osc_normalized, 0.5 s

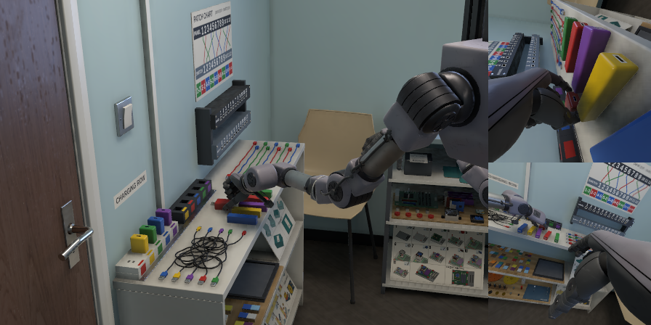R 498 -128 153, 8 40 -91, 86 44 26, 96, tips 15 -12 123, 26 105 124, 5 106 125, -16 106 122, -40 102 103. L 744 302 25, 52 51 -68, -74 67 -5, 15, tips 21 -35 125, 25 -96 125, 5 -34 75, -11 -33 67, -26 -32 61. Base. Camera -758 1174 785, 80 -50 -34, -54 -84 -3

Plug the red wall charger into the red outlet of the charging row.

[0.000, 0.000, 0.000, 0.000, 0.000, 0.000, -1.00, 0.000, 0.000, 0.000, 0.000, 0.000, 0.000, 0.000, 0.000, 0.000, 0.000, 0.000, 0.000, 0.000, 0.000, 0.000, 0.000, 0.000, 0.000, 0.000, 0.000, 0.000, 1.00, 0.008, -0.134, -0.044, -0.015, 0.180, -0.007, 0.000, 0.000, 0.000, 0.000, 0.000, 0.000, 0.000, 0.000, 0.000, 0.000, 0.000, 0.000]
